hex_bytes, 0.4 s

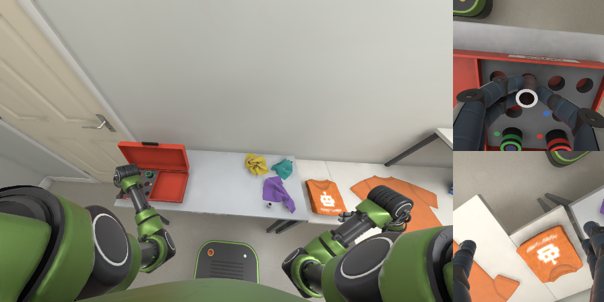R 557 687 114, 0 100 0, -87 0 50, 126, tips 0 -75 146, 12 74 147, -12 74 147. L -508 819 321, 0 100 0, -100 0 8, 13, tips 0 17 144, 12 -13 146, -12 -15 146. Base. Camera 881, 0 81 59, 100 0 0

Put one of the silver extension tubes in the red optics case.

8008008008008008000008008008008008008008008008007F57FB858800800800FFF800800800800800800800800800800800800
